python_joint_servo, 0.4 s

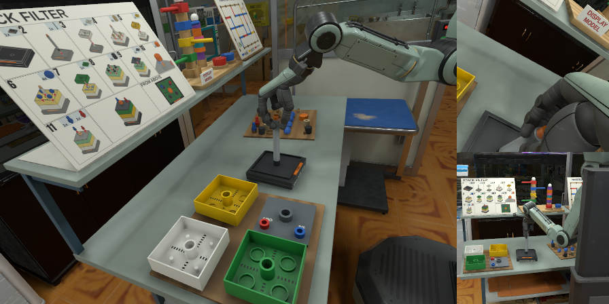R joints -36 16 99 -21 -88 39, 575 288 180, -6 2 -100, 99 -12 -6, 14, tips 19 39 148, 30 61 146, 8 83 150, -13 51 69. Torso joints 835. Base. Camera 316 914 494, 50 -70 -50, -85 -52 -12
arm.servo_j([-0.623, 0.277, 1.724, -0.370, -1.542, 0.672])
arm.gripper.move(0.014)
arm.move_thumb(0.019, 0.039, 0.148)
arm.move_index(0.030, 0.061, 0.146)
arm.move_middle(0.008, 0.083, 0.150)
arm.move_ring(-0.013, 0.051, 0.069)
torso.move(0.835)
base.move(0.000, 0.000, 0.000)

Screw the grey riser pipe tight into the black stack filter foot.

arm.servo_j([-0.621, 0.279, 1.722, -0.371, -1.546, 0.666])
arm.gripper.move(0.033)
arm.move_thumb(0.019, 0.033, 0.149)
arm.move_index(0.030, 0.085, 0.150)
arm.move_ring(-0.013, 0.049, 0.079)
base.move(0.000, 0.000, -0.001)
